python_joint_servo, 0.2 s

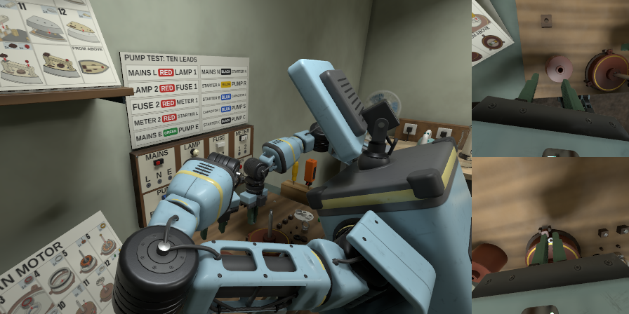R joints 133 14 -111 93 -74 69 74, 495 -17 95, 0 5 -100, -1 -100 -5, 10. L joints 148 63 -102 130 -81 84 52, 422 252 219, 24 -7 -97, -26 -97 0, 45. Torso joints 399. Base. Camera -31 664 651, 63 -70 -33, -74 -67 1
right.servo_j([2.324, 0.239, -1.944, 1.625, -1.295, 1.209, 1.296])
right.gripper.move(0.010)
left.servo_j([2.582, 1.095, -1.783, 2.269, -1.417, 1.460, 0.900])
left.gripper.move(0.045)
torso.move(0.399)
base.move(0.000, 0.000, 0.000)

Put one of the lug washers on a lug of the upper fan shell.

right.servo_j([2.298, 0.200, -1.944, 1.609, -1.308, 1.190, 1.312])
right.gripper.move(0.000)
left.servo_j([2.583, 1.093, -1.783, 2.269, -1.417, 1.460, 0.901])
